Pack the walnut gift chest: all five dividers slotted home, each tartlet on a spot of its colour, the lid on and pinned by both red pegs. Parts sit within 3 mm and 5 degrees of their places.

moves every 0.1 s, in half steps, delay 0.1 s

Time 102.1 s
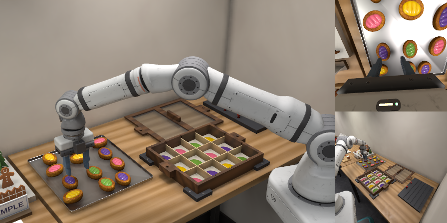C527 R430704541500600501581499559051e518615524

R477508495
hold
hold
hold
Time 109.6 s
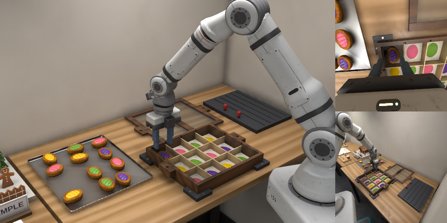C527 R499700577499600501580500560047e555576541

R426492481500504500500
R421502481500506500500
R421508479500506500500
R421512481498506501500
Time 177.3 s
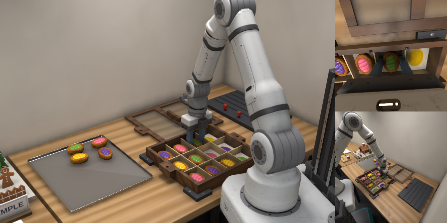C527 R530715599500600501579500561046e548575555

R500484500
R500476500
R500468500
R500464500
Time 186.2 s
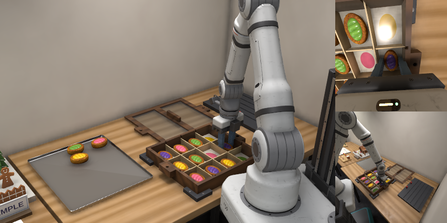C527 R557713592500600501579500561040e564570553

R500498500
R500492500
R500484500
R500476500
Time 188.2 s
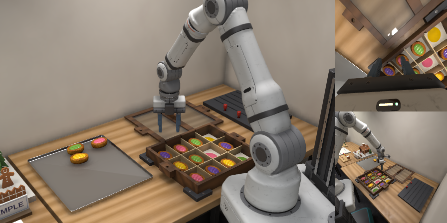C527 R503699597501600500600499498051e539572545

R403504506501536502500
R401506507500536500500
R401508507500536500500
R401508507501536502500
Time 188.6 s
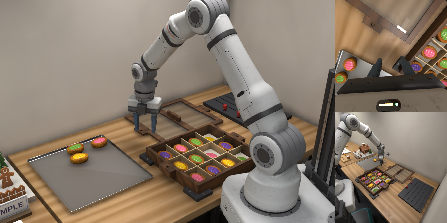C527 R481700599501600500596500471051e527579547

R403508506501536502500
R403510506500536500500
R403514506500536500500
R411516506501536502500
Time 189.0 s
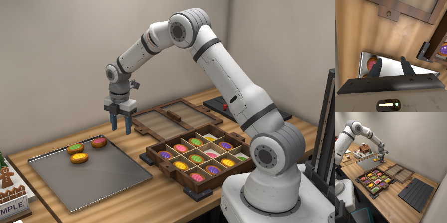C527 R460702600501600500584500446051e515590548

R424514506501534502500
R444512505501528502500
R465510504501520502500
R485504501501510502500
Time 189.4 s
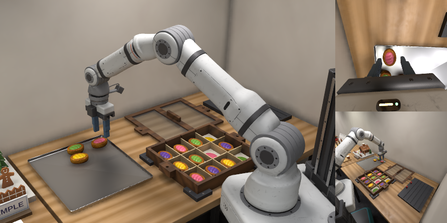C527 R443705602500600500568500427051e506602550

hold
R500498500
hold
hold
hold
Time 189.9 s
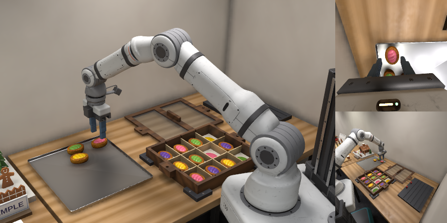C527 R441706602500600500565501424051e505603550

R501516497
R503532497
R503536497
R504532499499500498497
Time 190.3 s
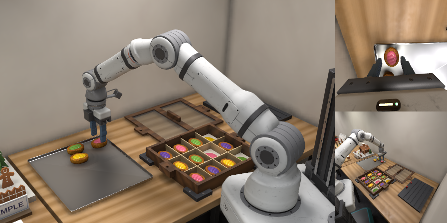C527 R441710602500600500565501424051e504605550

R502528499
R500520500
R500510500501500502497
hold
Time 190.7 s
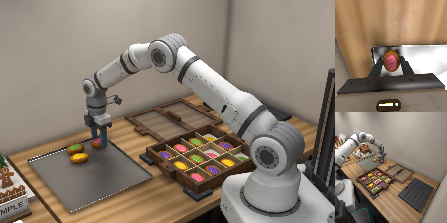C527 R442716601500600500565500424046e503608551

R502500499500500500497
hold
hold
R500500500500500500497
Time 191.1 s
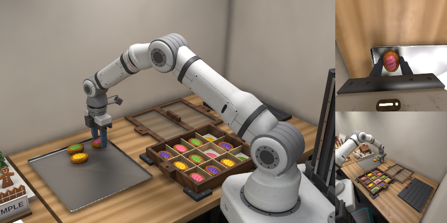C527 R442716601500600500565500424044e503608551

hold
R500498500
R500490500500500500497
R500478500
R500464500
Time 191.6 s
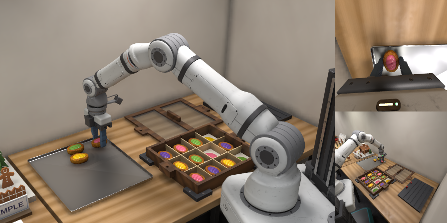C527 R442714601500600500565500424041e503607551

R504454499500498500500
R524450496500490500497
R548454492500480500500
R567462487498472501500
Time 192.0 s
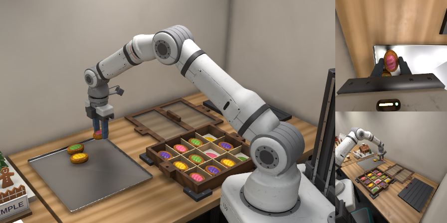C527 R445705601500600500569500427039e506601549

R578474486498466501500
R584482486500464500500
R586486485501464497500
R586490485499466498500
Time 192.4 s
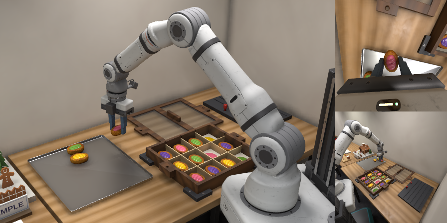C527 R462699597499600500585501447039e517587546

R586492485500466500500
R588494484500464500500
R587494482499464498500
R586496485499464498500
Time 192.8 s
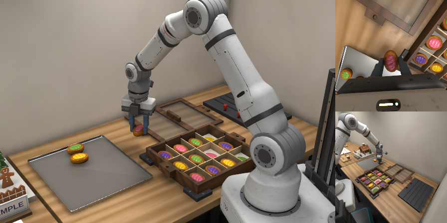C527 R481698594499600500596501472039e527577543

R586498485500464500500
R586500485500464500500
R586500485500464500500
R586500485499464498500
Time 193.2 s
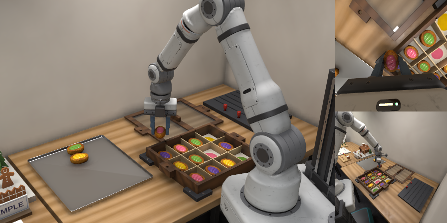C527 R500698590499600500600501499039e537570541

R586502485499464498500
R586504485500464500500
R586504485500466500500
R587506482501466497500
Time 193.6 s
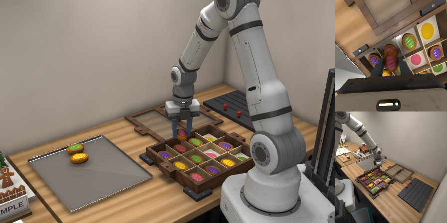C527 R519698586499600500597501526039e547565538

R585508483501464497500
R579510485500464500500
R574512487500466500500
R554512492500472500500
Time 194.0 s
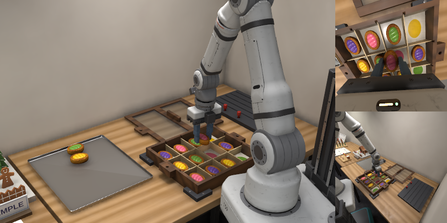C527 R537700583499600501586500550039e555563537

R532510495499478498500
R514506497
hold
R500500500
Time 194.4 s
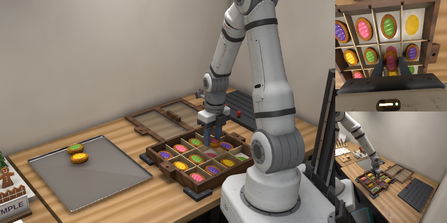C527 R543702581500600500579500561039e558562538

R500500500
R500502500
R500512500
R500526500
R500536500
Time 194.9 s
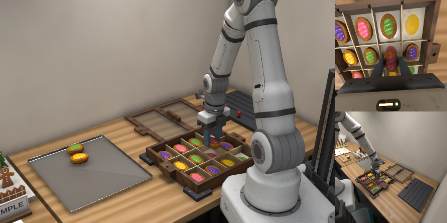C527 R543703581500600500579500561039e558563539

R500538500
R500534500
R500528500
R500522500
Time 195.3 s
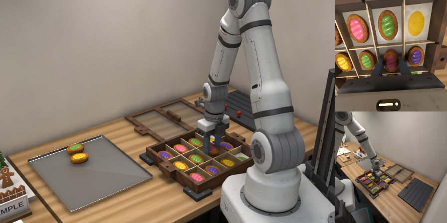C527 R543711581500600500579500561039e556567546

R500516500
hold
hold
hold
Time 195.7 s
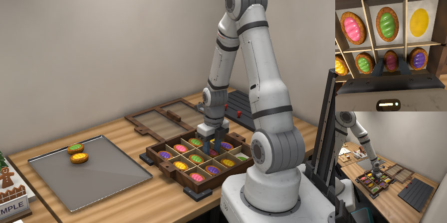C527 R543715581500600500579500561039e554569549

R500500500501500502507
hold
hold
hold
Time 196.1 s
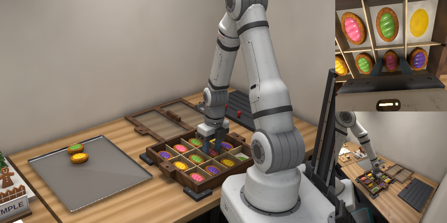C527 R543715582499600501579500561046e555569549

R500498500
R500492500
R500484500
R500476500
R500470500
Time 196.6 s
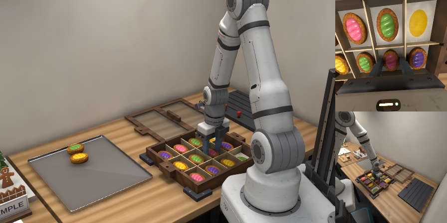C527 R543713582499600501579500561046e555568547

R500464500
R496460499500498500500
R471462497500490500500
R443468494499482498505
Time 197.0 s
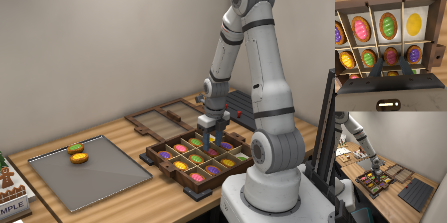C527 R543705582499600501579500561046e557564541

R413478494499474498500
R396486494500470500500
R390492494501468502500
R389496492500468500500
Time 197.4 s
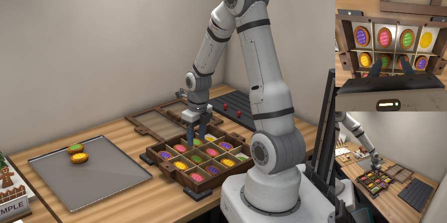C527 R526700581500600501567499574051e551563536

R389498492498468501500
R389500492499466503500
R390500494501466502500
R389502492500468500500
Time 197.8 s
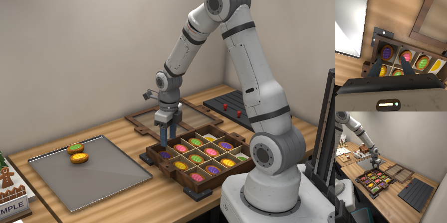C527 R502700579500600500546500589051e539567536

R389504492500468500500
R390504494499468503500
R390504494499468503500
R390504494500468500500
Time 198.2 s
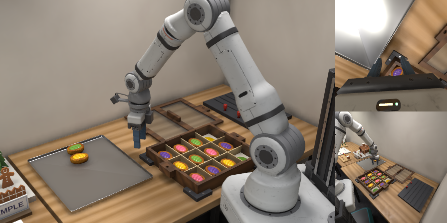C527 R478700578500600500523500597051e526574536

R389506492500466500500
R391508491501466502500
R392510493501468502500
R394512495500468500500
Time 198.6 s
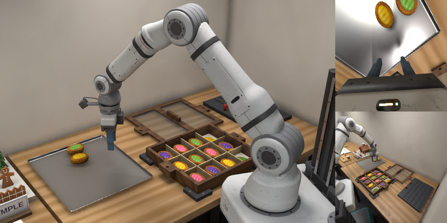C527 R453702577500600500498500600051e513584536

R403514494498468501500
R418516495499470503500
R444512496501474502500
R467510497501482502500
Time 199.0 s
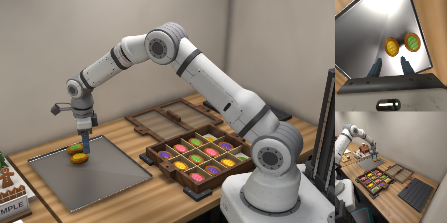C527 R432705576501600500474500597051e501597536

R487504498501490502500
hold
R501498502
hold
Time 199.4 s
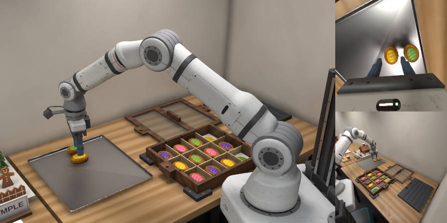C527 R428706575500600500466500594051e498600536

R500502500
R497514499500502500500
R497526499
R498530501
